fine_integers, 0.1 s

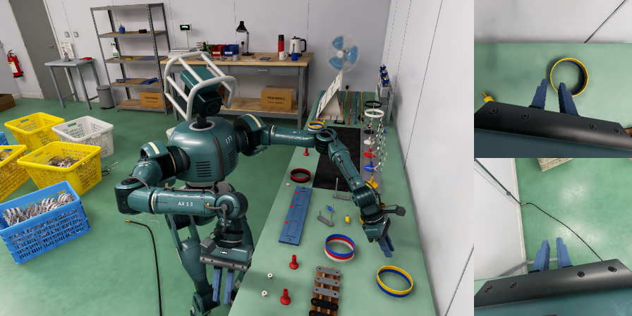R 629 -286 275, 30 -40 -87, -77 -64 2, 15. L 678 324 89, 46 18 -87, 38 -93 1, 22. Base. Camera 1067 -491 887, -75 46 -47, 55 83 -6
62947,-28606,27470,25613,-11875,6699,1491,67778,32424,8927,-28946,-5672,-7692,2229,0,0,0

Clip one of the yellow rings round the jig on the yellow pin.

62973,-28605,27447,25613,-11885,6683,1491,69082,33210,7154,-28907,-5659,-7697,2229,1,6,0
